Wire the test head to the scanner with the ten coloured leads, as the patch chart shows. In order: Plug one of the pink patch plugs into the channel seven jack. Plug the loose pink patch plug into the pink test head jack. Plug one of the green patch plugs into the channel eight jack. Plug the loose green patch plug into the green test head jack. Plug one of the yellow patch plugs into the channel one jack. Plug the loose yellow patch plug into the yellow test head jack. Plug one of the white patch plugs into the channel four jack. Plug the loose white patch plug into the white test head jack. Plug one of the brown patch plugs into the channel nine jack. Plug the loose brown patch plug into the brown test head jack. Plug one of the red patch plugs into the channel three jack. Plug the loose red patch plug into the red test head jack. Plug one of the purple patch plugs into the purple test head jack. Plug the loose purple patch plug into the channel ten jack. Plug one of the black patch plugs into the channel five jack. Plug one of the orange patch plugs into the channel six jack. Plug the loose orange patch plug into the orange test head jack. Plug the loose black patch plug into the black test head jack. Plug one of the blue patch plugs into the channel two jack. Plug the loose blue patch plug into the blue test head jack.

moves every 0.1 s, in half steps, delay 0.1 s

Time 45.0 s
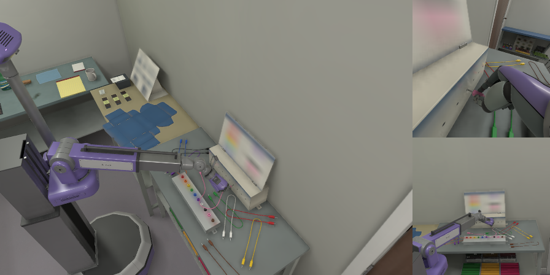C545 R521831483540587528558500418000t518542622i517563622m507533570r492529564l483531556e457784488

R491498495
hold
hold
hold
R499496502500498500500
R501494505500492500500
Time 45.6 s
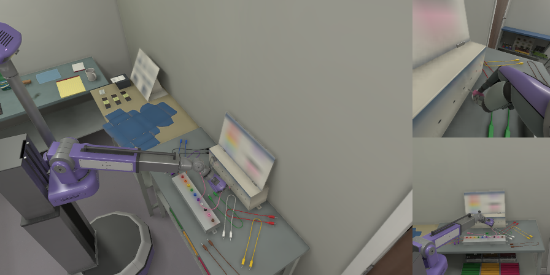C545 R519831482540587528558500418000t518542622i516563622m507533570r492529564l483531556e456784488

R503492506501488498500
R504494505501490498500
R504496505t501519491
R508498507
R508498507
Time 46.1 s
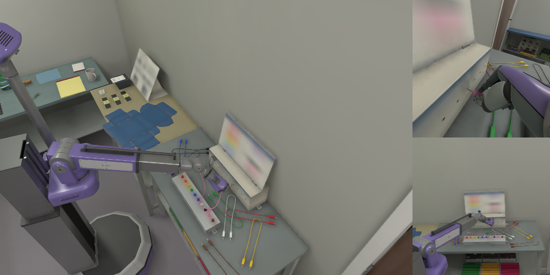C545 R520830484538587531563500422000t517542622i516563622m507533570r492529564l483531556e456784487

R509498505
R509498505
R508498507
R498498499
hold
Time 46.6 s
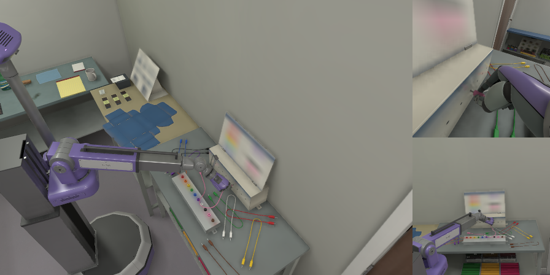C545 R522830485538587530563500422000t517542622i516563622m507533570r492529564l483531556e459784488

hold
Rt501520491
hold
hold
R496498500
R492498498
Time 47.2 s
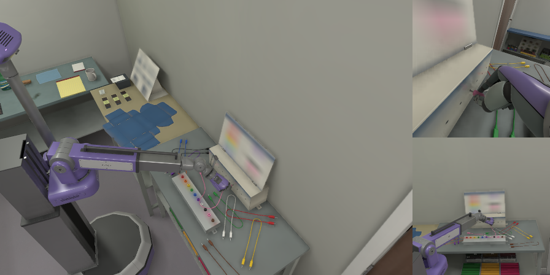C545 R522830485538587531563500422000t517542622i516563622m507533570r492529564l483531556e458784488

R487498495
R483498490t500520490i503484496
R484498491
R488498493
hold
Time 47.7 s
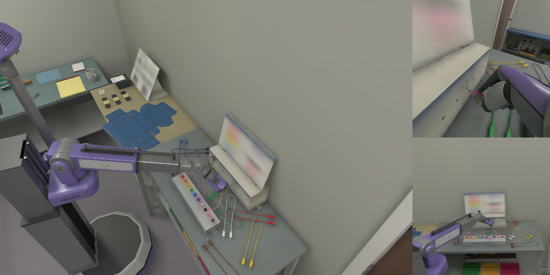C545 R519831483538587531563500422000t516542622i516564623m507533570r492529564l483531556e455784486

hold
hold
R500498500500504500500
R503498499500510500500
R504498500500514500500
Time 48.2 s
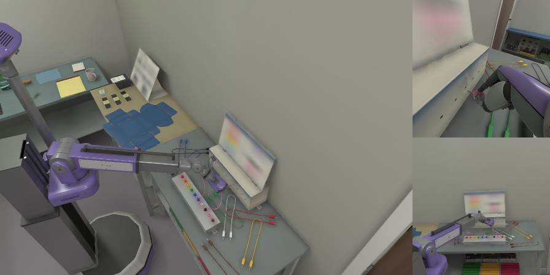C545 R519831483538587530562500422000t515543621i517564623m507533570r492529564l483531556e455784486

R503496502500516500500
R502496501500518500500
R502498501500518500500
R503498502500514500500t504519490i502482495
R507498504
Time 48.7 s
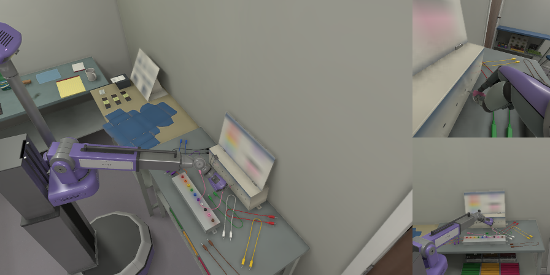C545 R520830483542587525552500415000t515543621i517564623m507533570r492529564l483531556e457783491

R507498504
R509498505t503517492
R509498505
R498498499
hold
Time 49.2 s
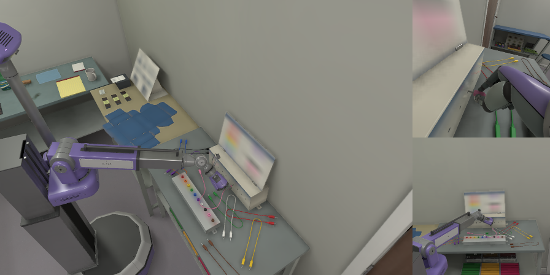C545 R522830484543587523548500412000t515544621i516566623m507533570r492529564l483531556e460783493

hold
hold
hold
hold
R495498497
R491498495
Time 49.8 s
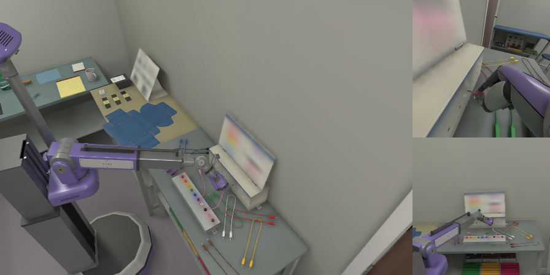C545 R521830484543587523548500412000t516544621i516565623m507533570r492529564l483531556e459783493

R489498491
R489498491
R490498494
hold
hold
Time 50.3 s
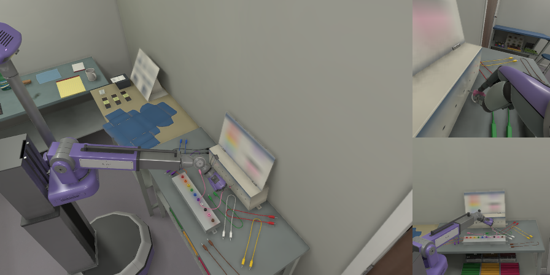C545 R519830483543587524548500412000t516544621i517565623m507533570r492529564l483531556e457783492

hold
R500500500
R501500503500502500500
R501502505t504517492
R502502508501502498500
R503502506
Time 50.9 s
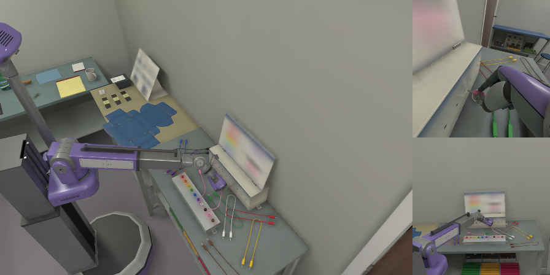C545 R520831483543587523548500412000t516544621i517565623m507533570r492529564l483531556e457784492

R504500505
R507498504
R507498504
R509498505
R509498505
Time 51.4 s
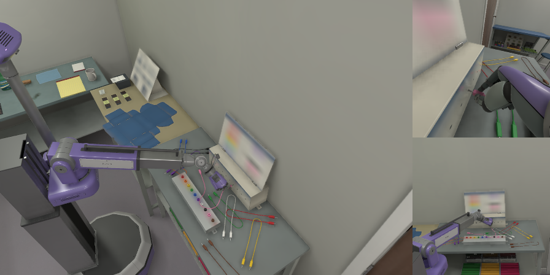C545 R521831485544587523547500412000t517544621i517565623m507533570r492529564l483531556e459784494

R509498505
R497498498
hold
R497500498
hold
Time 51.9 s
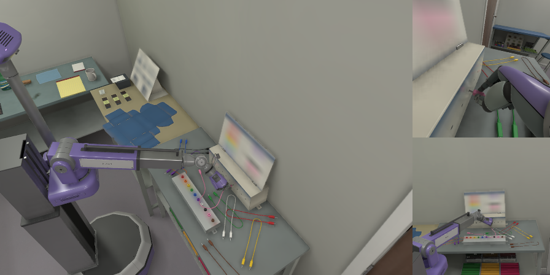C545 R522831485544587523547500412000t517544621i517565623m507533570r492529564l483531556e459784494

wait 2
R498498496
R494498494
R488498493
R484498491
R486498492
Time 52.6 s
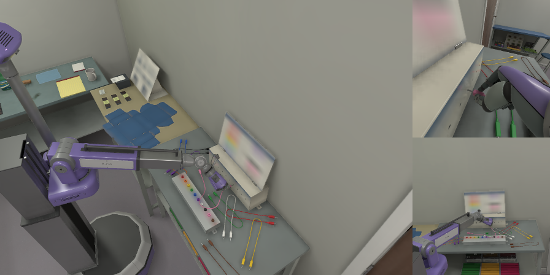C545 R520831484544587523547500412000t517544621i517565623m507533570r492529564l483531556e458784494

R491498492
hold
hold
hold
R500498500500498500500
R500496500499494502500
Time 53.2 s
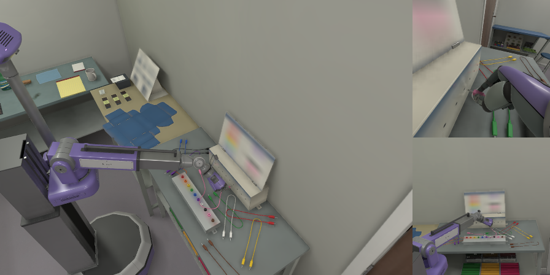C545 R519831483544587523547500412000t517544621i517565623m507533570r492529564l483531556e456784492

R502494501499490502500
R502492501499488502500
R503494502
R505496503500496500500
R506498506
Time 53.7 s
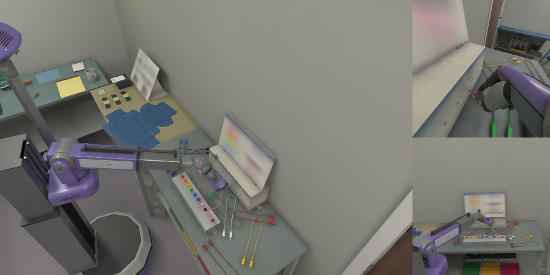C545 R520830484541588526553500415000t517544621i517565623m507533570r492529564l483531556e457783491

R508498507t503516493
R509498505
R509498505
R507498504
R506498506
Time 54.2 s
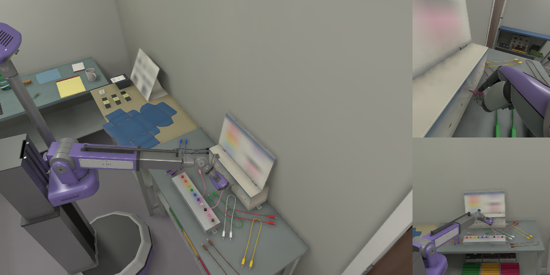C545 R522830485541588526554500416000t518544621i516565623m507533570r492529564l483530556e459783492

R497498498
R497500498
hold
hold
hold
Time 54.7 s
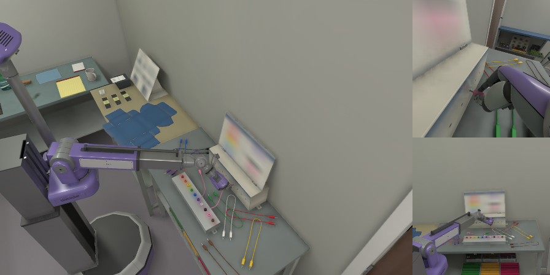C545 R522830485541588526554500416000t518544621i516565623m507533570r492529564l483531556e459783492

hold
R497498498
R493498496
R486498492t501516492i502481495
R483498490
R484498491
R488498493
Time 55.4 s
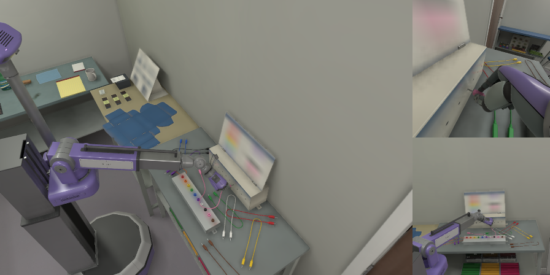C545 R520830484541588526554500416000t518544621i516565623m507533570r492529564l483531556e457783491

hold
hold
hold
hold
R504500498501494498500
R506500497501488498500
